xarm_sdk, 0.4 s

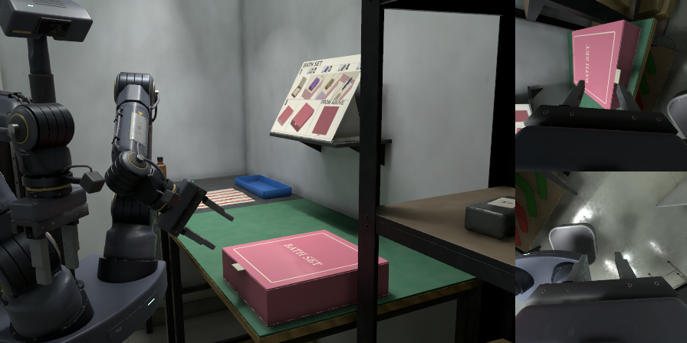R 256 -321 995, 0 0 -100, 0 -100 0, 51. L 404 -20 971, 65 45 -62, -47 -41 -78, 60. Base. Camera 755 -854 1262, -29 94 -18, 96 29 -3
right.set_servo_cartesian([255.9, -321.2, 994.6, -179.9, 0.1, 0.0])
right.set_gripper_position(391)
left.set_servo_cartesian([404.4, -20.0, 970.9, -128.3, -3.3, -52.8])
left.set_gripper_position(465)
base.move(0.0, 0.0, 0.0)

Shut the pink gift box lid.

finish()
